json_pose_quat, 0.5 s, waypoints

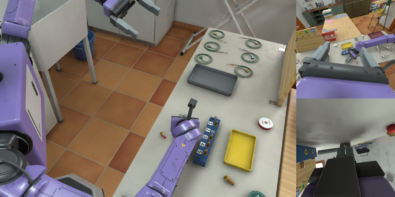R 615 -37 18, 31 74 -59, -92 39 0, 9. L 492 61 393, 61 -72 -32, -79 -52 -32, 94. Camera 291 -603 786, 21 66 -72, 96 -29 1
{"right": {"position": [0.615, -0.037, 0.018], "rotation": [0.379, -0.494, 0.742, 0.250], "gripper": 0.009}, "left": {"position": [0.492, 0.061, 0.393], "rotation": [0.152, 0.667, -0.463, 0.563], "gripper": 0.094}}

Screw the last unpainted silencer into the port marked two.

{"right": {"position": [0.630, -0.060, 0.041], "rotation": [0.432, -0.651, 0.623, 0.031], "gripper": 0.006}, "left": {"position": [0.493, 0.061, 0.392]}}
